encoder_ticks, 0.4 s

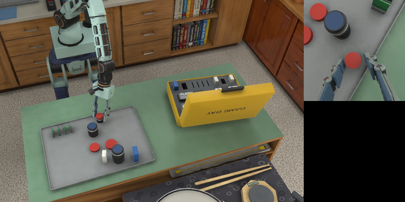R joints -30 39 -19 111 -15 22 74, 539 46 923, 24 -24 -94, -70 -71 1, 52. Torso joints 431. Base. Camera 1698 -93 2294, -63 23 -74, 32 95 2
1710,2496,1833,3314,1881,2299,2888,52,431,0,0,2048

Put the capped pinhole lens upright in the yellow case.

1706,2494,1829,3319,1881,2290,2891,27,431,0,0,2048
